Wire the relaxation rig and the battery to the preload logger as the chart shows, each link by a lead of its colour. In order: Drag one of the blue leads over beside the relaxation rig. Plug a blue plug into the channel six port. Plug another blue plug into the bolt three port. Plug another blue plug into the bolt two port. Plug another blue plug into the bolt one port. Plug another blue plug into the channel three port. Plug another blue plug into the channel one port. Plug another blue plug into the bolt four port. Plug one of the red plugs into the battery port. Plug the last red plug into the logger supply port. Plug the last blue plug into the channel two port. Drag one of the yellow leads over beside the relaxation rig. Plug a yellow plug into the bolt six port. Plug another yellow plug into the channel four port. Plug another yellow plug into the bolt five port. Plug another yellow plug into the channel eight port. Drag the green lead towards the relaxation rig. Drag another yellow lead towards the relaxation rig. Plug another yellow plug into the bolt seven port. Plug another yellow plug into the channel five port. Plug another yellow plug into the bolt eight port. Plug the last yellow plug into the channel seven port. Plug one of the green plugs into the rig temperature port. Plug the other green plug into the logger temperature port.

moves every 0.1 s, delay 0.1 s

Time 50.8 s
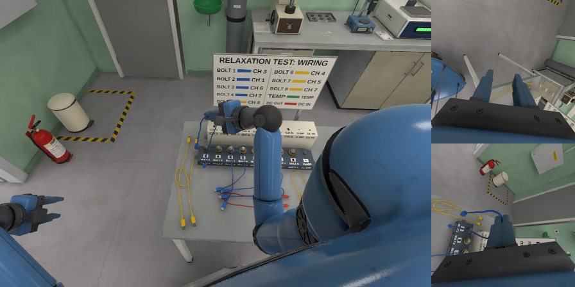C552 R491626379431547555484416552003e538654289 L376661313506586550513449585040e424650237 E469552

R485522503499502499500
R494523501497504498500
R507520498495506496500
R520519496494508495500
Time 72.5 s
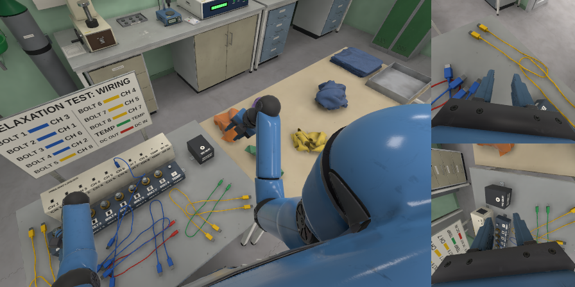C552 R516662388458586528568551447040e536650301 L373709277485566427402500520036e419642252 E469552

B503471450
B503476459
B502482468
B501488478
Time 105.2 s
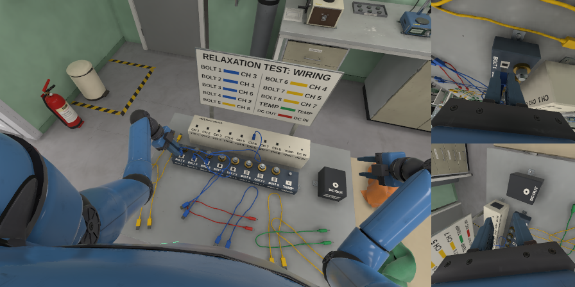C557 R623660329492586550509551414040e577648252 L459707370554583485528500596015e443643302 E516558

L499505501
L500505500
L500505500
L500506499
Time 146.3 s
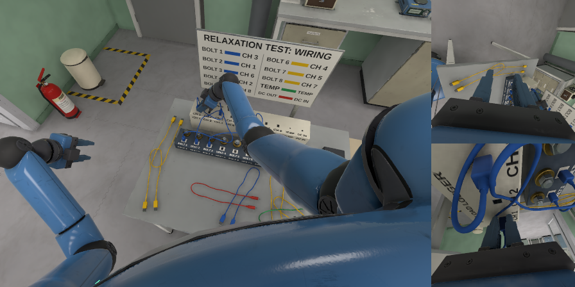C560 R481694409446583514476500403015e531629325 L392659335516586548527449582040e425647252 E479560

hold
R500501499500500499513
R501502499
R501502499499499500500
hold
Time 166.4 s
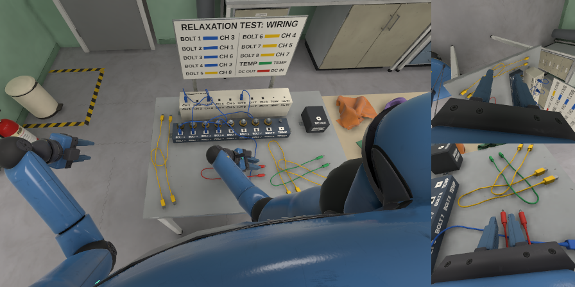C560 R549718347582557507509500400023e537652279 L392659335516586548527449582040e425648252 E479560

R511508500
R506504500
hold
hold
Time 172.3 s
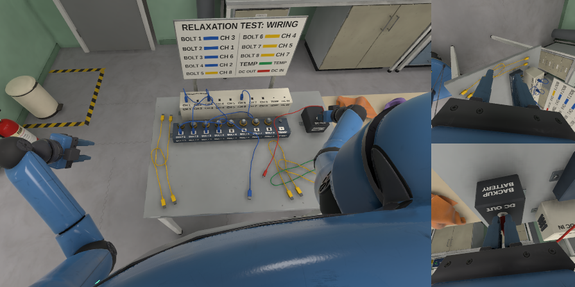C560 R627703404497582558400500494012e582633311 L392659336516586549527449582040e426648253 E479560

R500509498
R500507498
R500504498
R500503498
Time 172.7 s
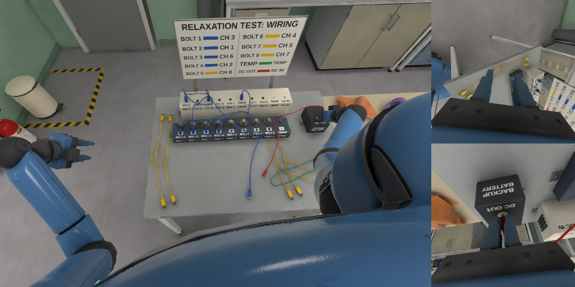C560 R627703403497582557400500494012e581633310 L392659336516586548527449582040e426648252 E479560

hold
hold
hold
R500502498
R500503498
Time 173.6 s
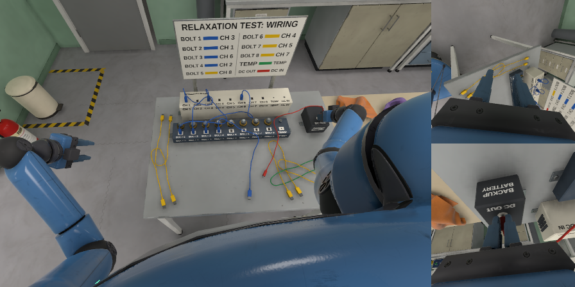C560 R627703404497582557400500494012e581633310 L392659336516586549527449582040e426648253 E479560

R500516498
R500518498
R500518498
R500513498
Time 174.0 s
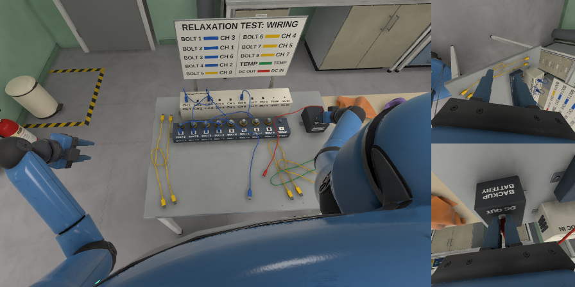C560 R627705404497581558400500494013e582633311 L392659336516586549527449582040e426648253 E479560

R500508498
R500506498
R500503498
R500501498
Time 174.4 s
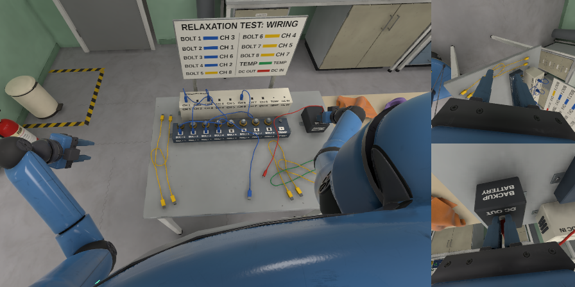C560 R627705403497582557400500494012e581633310 L392659336516586548527449582040e426647252 E479560

R500498498
R500496498
hold
R500496499
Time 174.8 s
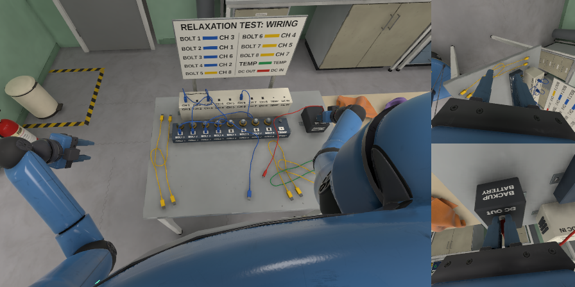C560 R626705402497583556400500494012e580633309 L392659335516586548527449582040e425647252 E479560

hold
hold
hold
hold
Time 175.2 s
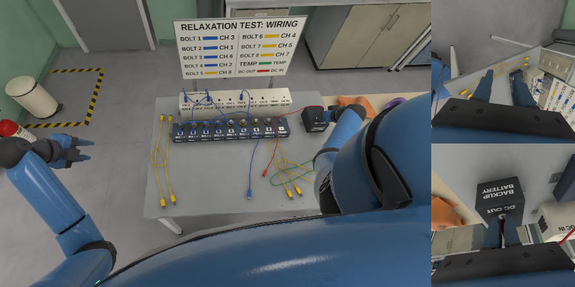C560 R626704403497583556400500494012e581633310 L392659336516586549527449582040e425647252 E479560

hold
R500501500
hold
hold
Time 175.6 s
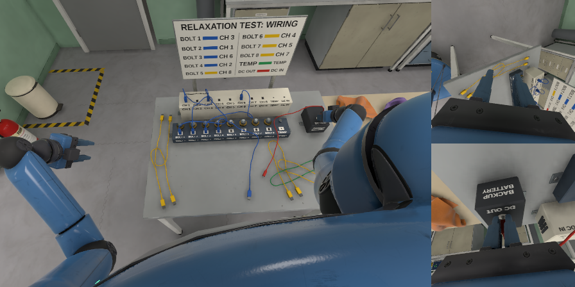C560 R626704403497583556400500494012e581633309 L392659336516586548527449582040e425647252 E479560

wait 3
R501500499
hold
R500502499
R500503499
R500504499
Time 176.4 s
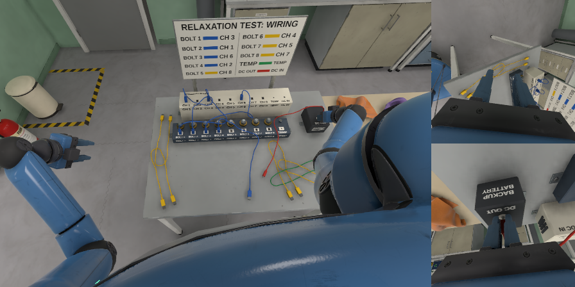C560 R627704403497583556400500494012e581633309 L392659336516586548527449582040e425647252 E479560

hold
hold
hold
R501505499
R501506498
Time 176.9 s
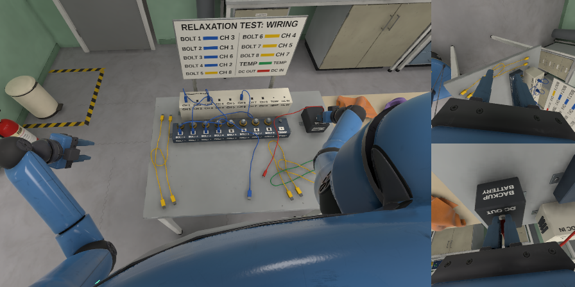C560 R627704403497583556400500494012e581633310 L392659336516586548527449582040e426648252 E479560

R501506498498500500500
R501507498
hold
hold
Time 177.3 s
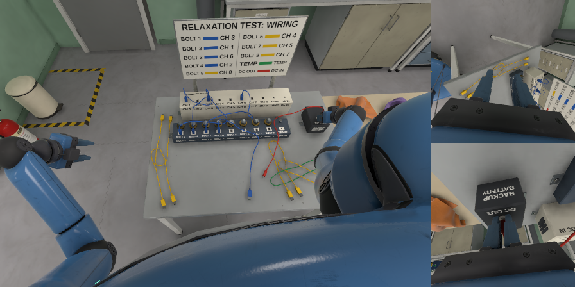C560 R627705403497583556400500494012e582633310 L392659336516586549527449582040e426648252 E479560

R501501501500500500500
hold
hold
hold
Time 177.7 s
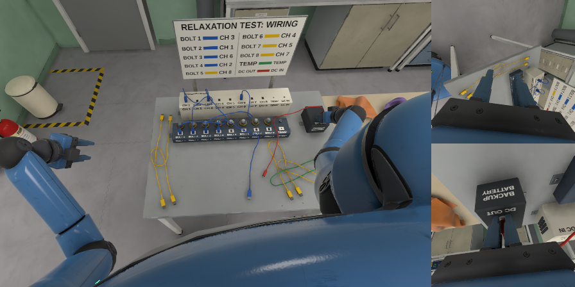C560 R627705403496582556400500494012e581633310 L392659336516586548527449582040e425648252 E479560

R500500500500500500500
hold
hold
hold
hold
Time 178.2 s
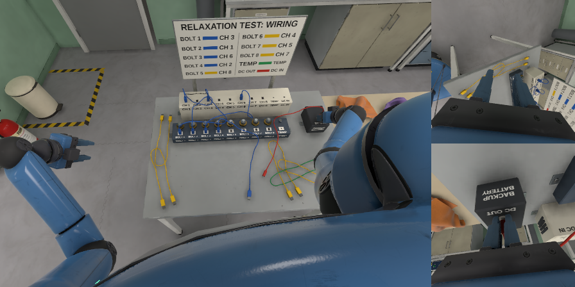C560 R626705403496582556400499493012e581633310 L392659336516586548527449582040e425647252 E479560

hold
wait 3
R500503499499501500510
R500505498498501499505
R500503498
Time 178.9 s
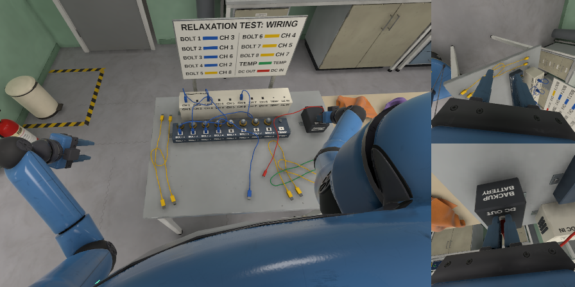C560 R627705403496583556400500494012e581633310 L392659336516586548527449582040e425647252 E479560

R500499498
hold
hold
hold
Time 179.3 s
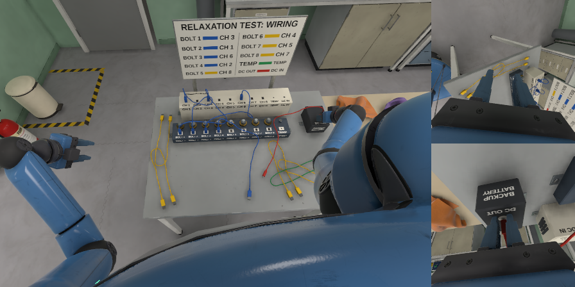C560 R626705402497583555400500494017e580634309 L392659335516586548527449582040e425648252 E479560

R499498499499500500483
hold
hold
hold
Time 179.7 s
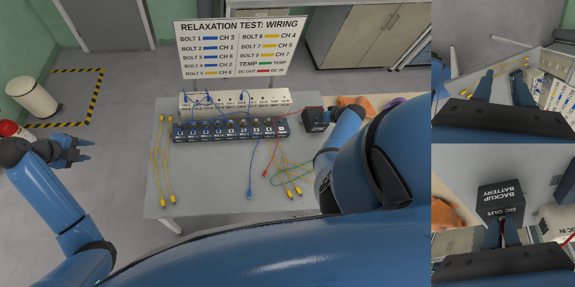C560 R626705402497584554400500494012e580633310 L392659336516586548527449582040e425647252 E479560

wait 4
R500498499
hold
hold
R500499499501500500510
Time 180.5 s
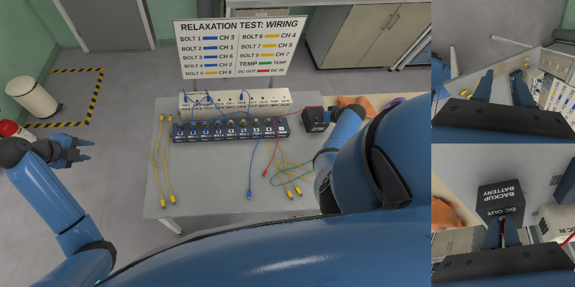C560 R626704402497584554400500494012e580634309 L392659335516586548527449582040e425647252 E479560

R500499499501500500505
hold
R500499500
hold
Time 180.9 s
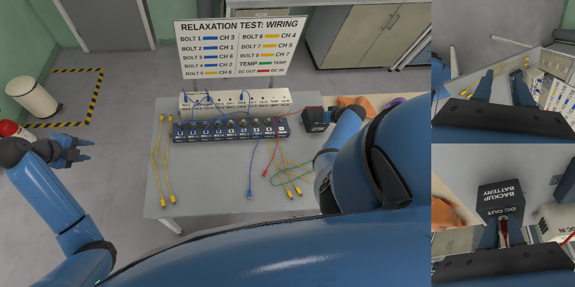C560 R627704402497584555400500494022e580634309 L392659336516586548527449582040e425648252 E479560

hold
hold
R500496501501500501500
R499493501502500501483
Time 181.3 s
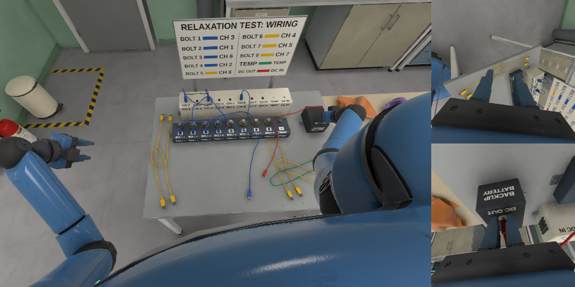C560 R627704402497584555400500494017e580634309 L392659335516586548527449582040e425647252 E479560

hold
hold
hold
hold
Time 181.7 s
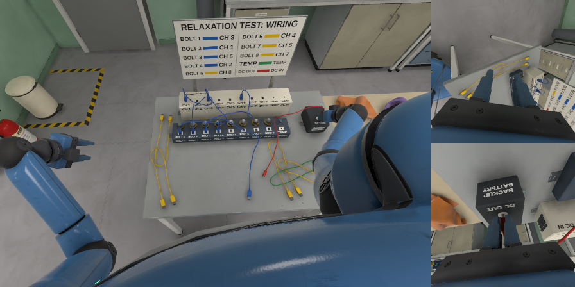C560 R626702402497583556400500495012e580634309 L392659336516586548527449582040e425647252 E479560

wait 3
R500501500
R500503500
R499504500
R499505500
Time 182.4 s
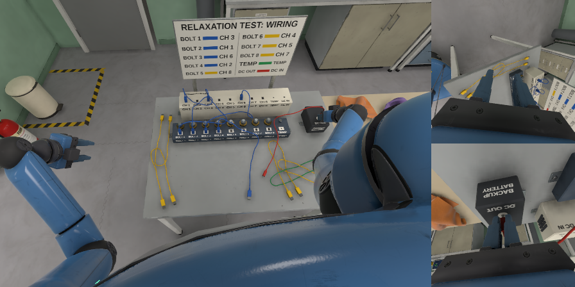C560 R627703402497582556400500494012e580634309 L392659336516586548527449582040e425648252 E479560

R499506500
R500507500
hold
hold
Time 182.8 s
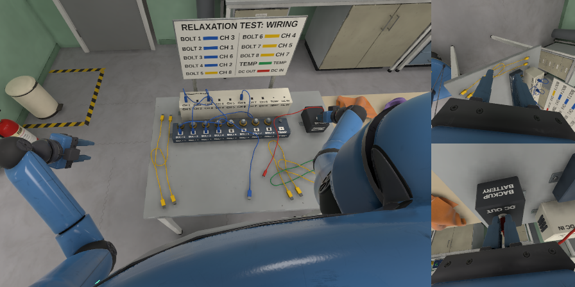C560 R627704403497582557400500495012e581634310 L392659336516586549527449582040e426648253 E479560

hold
R499507500
R499509500
R499510500
R499512500
R500513500
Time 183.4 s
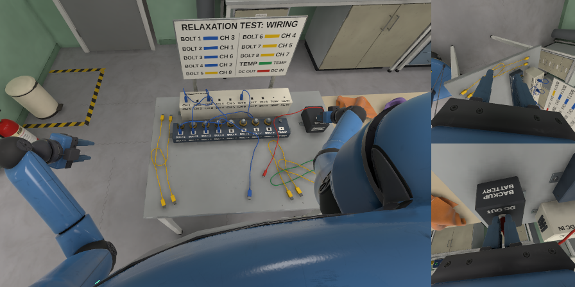C560 R627704403497582558400500494012e581634310 L392659336516586549527449582040e426648253 E479560

R500513500
R500511499
hold
hold
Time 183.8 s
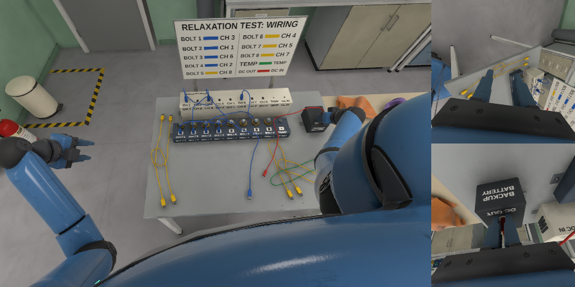C560 R627705403497581558400500494012e582633311 L392659336516586549527449582040e426648253 E479560

hold
R499507500
R499504499
R499500500
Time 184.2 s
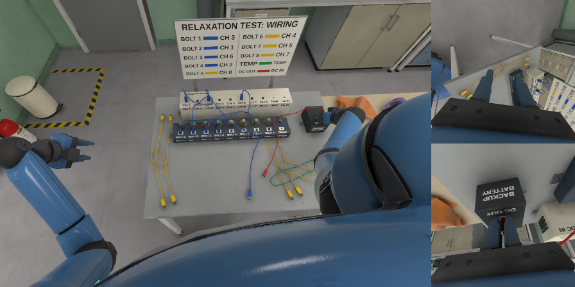C560 R627705403497582558400500495012e581633310 L392659336516586549527449582040e426648252 E479560

R500498500
R500497500
hold
hold
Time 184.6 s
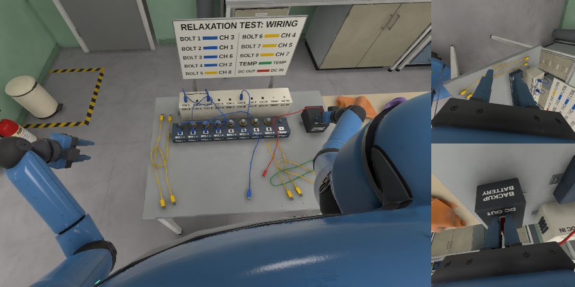C560 R626705402496583556400499495012e580634309 L392659335516586548527449582040e425647252 E479560

hold
hold
R500496499
hold
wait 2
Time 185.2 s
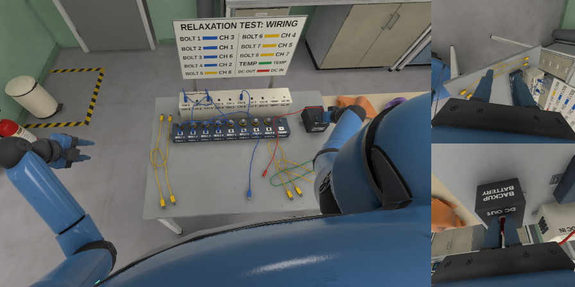C560 R626705402496583556400499494012e580634309 L391659335515586548527449582040e425647251 E479560

R500497500500500500513
hold
R500498500
hold
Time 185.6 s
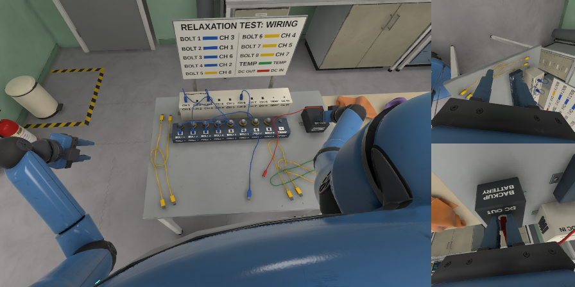C560 R627704403497583556400500494024e581633310 L392659336516586548527449582040e425648252 E479560

hold
hold
hold
hold
hold
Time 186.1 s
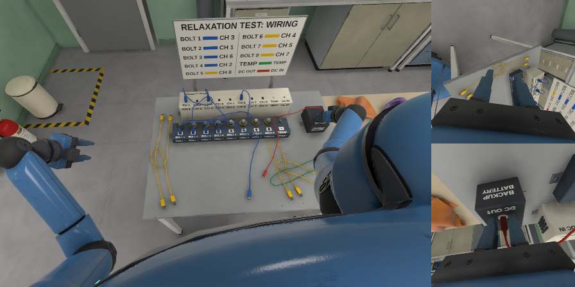C560 R626704403496583556400499494025e581633310 L392659336516586548527449582040e425647252 E479560

hold
hold
R500501500
R500502500
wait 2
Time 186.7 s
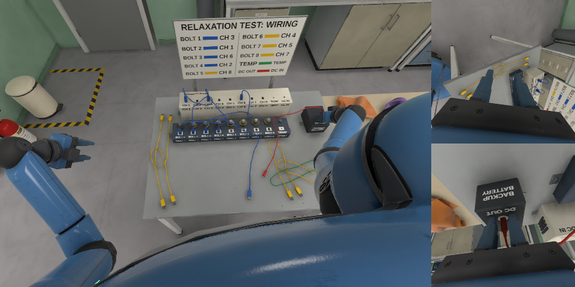C560 R626705402496583556400499494025e581633310 L392659336516586548527449582040e425647252 E479560

R501491495
R501480489
R496467483499501502500
R488456479496501505511
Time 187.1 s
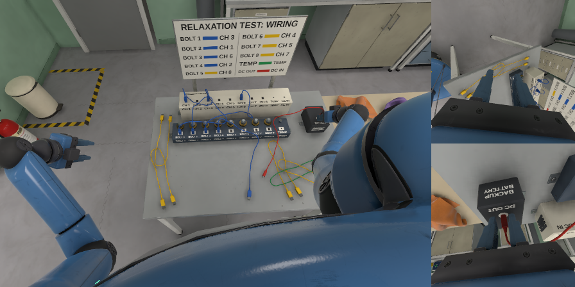C560 R627701400496583556400499495025e579636306 L392659335516586548527449582040e425647252 E479560

R475454481492502509500
R462459486488503513500
R451470490485505516500
R444482492483506517500
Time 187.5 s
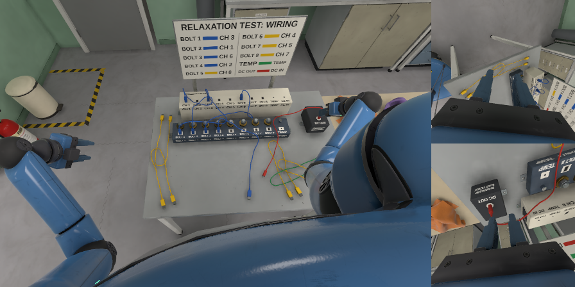C560 R616682393488588547401487499025e575640303 L392659336516586549527449582040e425648252 E479560

R440492494483506517500
R438498495483507517500
R438502495482508516500
R440504495482508515500
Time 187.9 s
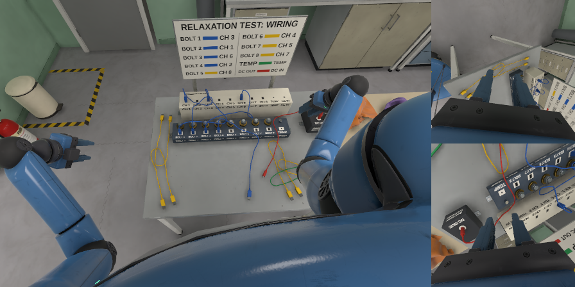C560 R591677389469591527408464515036e569640306 L392659335516586548527449582040e425647252 E479560

R448504495485506513500
R460503496489505510500
R478501498493503506500
R493500499
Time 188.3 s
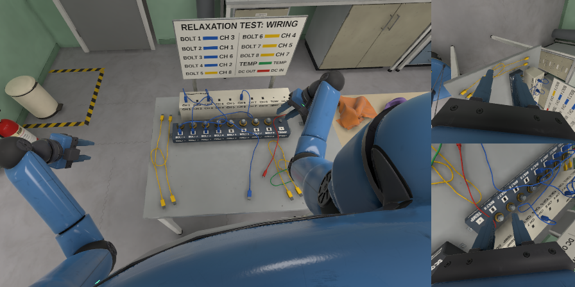C560 R570679388455589512417454532036e564640309 L392659336516586548527449582040e425647252 E479560

hold
hold
B499499501
B496495504
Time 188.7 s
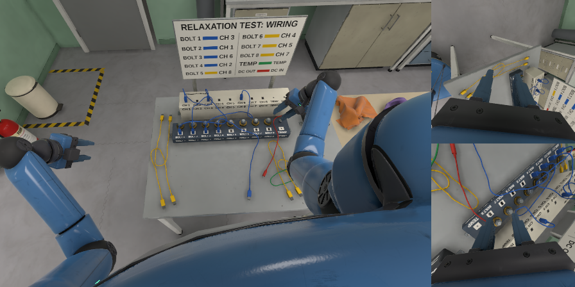C560 R567679387452588509419453535036e564639309 L392659336516586548527449582040e425647252 E479560

B492488508
B488482512
B484477516
B480473520
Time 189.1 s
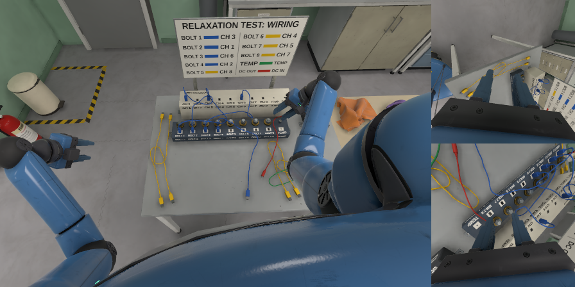C560 R568679387453588509419453535036e566639309 L392660335516586548527449582040e427647252 E479560

B478468523
B476465525
B474463527
B473461528
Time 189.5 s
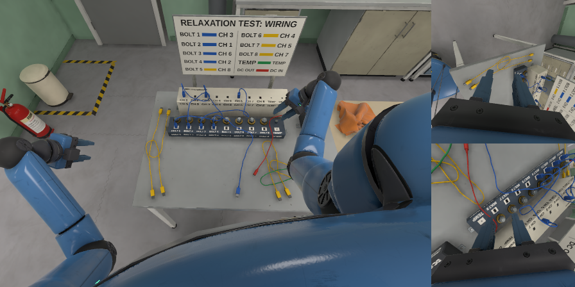C560 R567679387452588509419453535036e564639310 L392659336516586548527449582040e425648252 E479560

B473460528
B473460528
B474461528
B475463526
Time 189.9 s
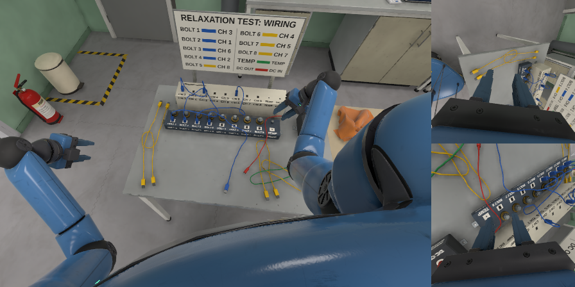C560 R567679387452588509419453535036e564639310 L392659336516586549527449582040e425648252 E479560

B477467523
B479471521
B483476519
B486481515
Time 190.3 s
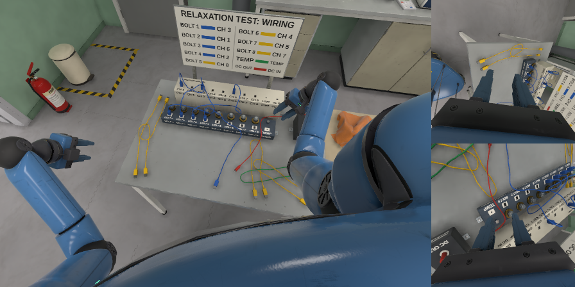C560 R566679387452587509419452535036e563639310 L391659336515586549527449582040e424648252 E479560

B490486510
B494491506
hold
hold
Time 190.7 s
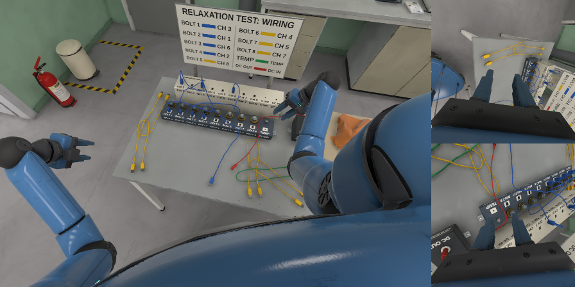C560 R566679388452587509419452535036e563639310 L391659336515586549527449582040e425648252 E479560

hold
hold
hold
hold
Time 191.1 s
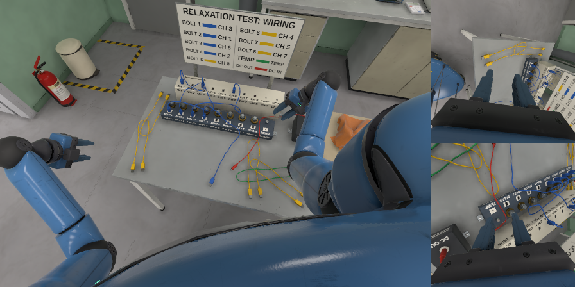C560 R567679387453588509419453535036e565639309 L392659335516586548527449582040e426647252 E479560

hold
hold
hold
R493507493497501501500
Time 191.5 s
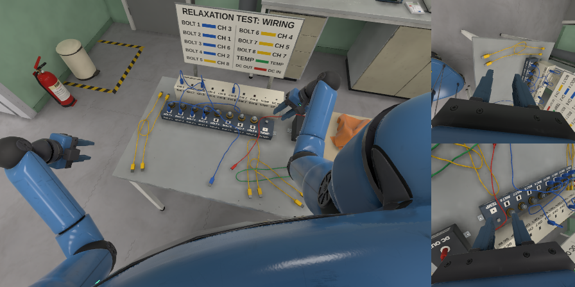C560 R567679387452588509419453535036e564639309 L391659336515586548527449582040e425647252 E479560

R486515484493502503500
R479524475489502505500
R474529469486503506500
R470531467484504505500
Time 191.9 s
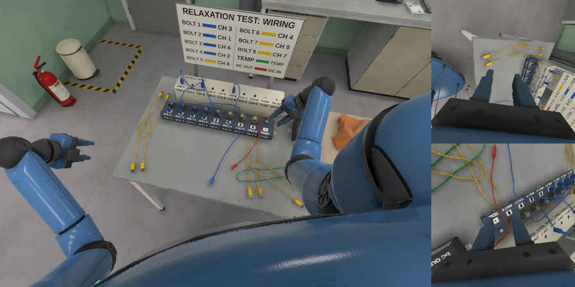C560 R561685381449586501422453542036e562642306 L392659336516586548527449582040e425647252 E479560

R469531467483504504500
R467530467483504503500
R465529468482503502500
R464527471478503500500
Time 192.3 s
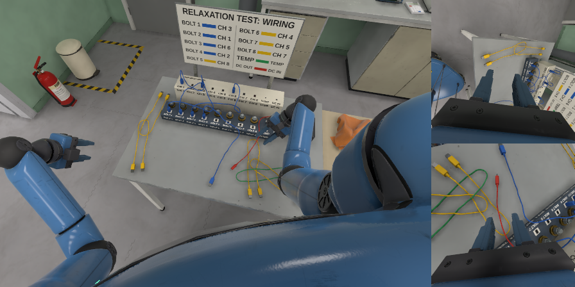C560 R547699366443580483428461557036e557645300 L392659336516586548527449582040e425647252 E479560

R465525474475503498500
R473518483477502496500
R481511492480501495500
R488505497486500496500
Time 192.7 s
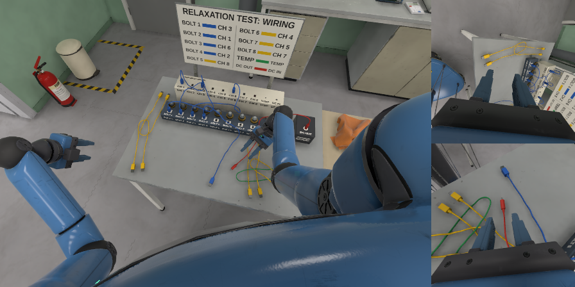C560 R532710356444571459430485570036e553644305 L392659336516586548527449582040e425648252 E479560

R493502498491500497500
R497500498496500498500
hold
hold
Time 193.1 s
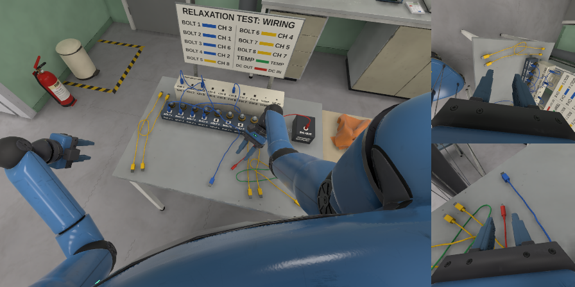C560 R529712354447567448430500571036e551640312 L392659335516586548527449582040e425647252 E479560

hold
hold
hold
R501500501
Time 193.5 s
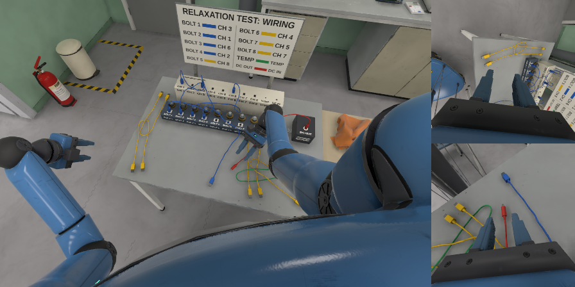C560 R529711354447567448430500571036e551640312 L392659336516586548527449582040e425647252 E479560

R501500501
hold
hold
R493508493498500501487
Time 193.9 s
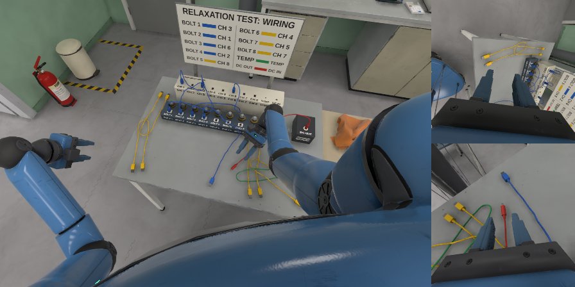C560 R529712355447567448430500571036e551639313 L392659336516586548527449582040e425647252 E479560

R486516486497501503500
R484518485498501502500
R486516486
R489513489
